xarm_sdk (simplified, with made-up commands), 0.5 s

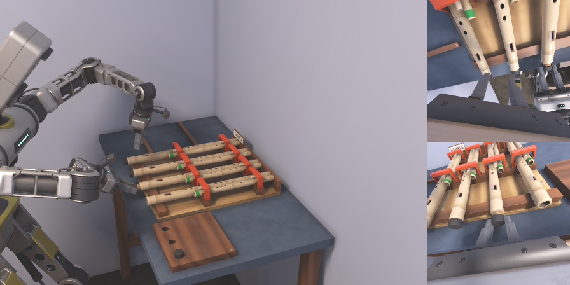R 393 154 50, 74 35 -57, 43 -90 0, 26. L 398 306 148, -17 2 -98, -10 -100 0, 40. Base. Camera 744 -1319 988, -4 89 -45, 100 4 0
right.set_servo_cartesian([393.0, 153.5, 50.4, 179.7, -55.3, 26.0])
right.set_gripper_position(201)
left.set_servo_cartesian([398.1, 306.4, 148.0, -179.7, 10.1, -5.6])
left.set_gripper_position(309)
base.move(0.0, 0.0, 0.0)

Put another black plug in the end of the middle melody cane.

right.set_servo_cartesian([398.3, 155.4, 50.0, 179.5, -55.7, 26.0])
right.set_gripper_position(106)
left.set_servo_cartesian([398.8, 306.6, 147.5, -179.8, 10.1, -5.6])
base.move(0.1, 0.0, 0.0)
